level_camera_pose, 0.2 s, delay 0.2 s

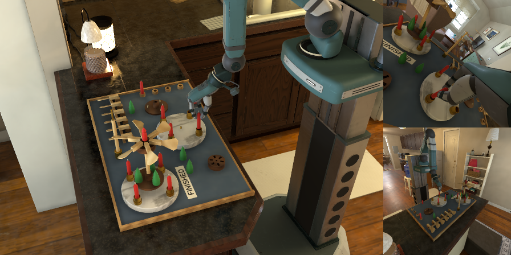R 11 971 1214, -3 100 0, -99 -3 -12, 1, tips 19 35 124, 16 57 126, 6 45 63. Base. Camera 2008, -1 65 76, 100 1 0
R503743553497600500401497488001t500500500i500500500m500500500 B500500500

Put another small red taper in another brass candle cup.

R503745553497600500401497488000t499511497i502489496m500500501
